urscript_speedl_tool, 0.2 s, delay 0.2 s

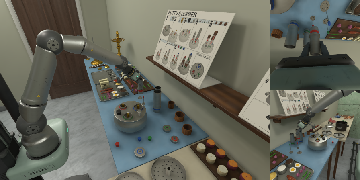R 14 482 873, 47 81 34, -59 0 81, 35. Base. Camera 1510, -2 52 85, 100 4 0

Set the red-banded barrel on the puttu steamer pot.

speedl(in_tool([0.158, -0.047, -0.184, -0.24, -0.01, -0.29]), a=5)
rq_move(255)
set_base([0.000, 0.000, 0.00])
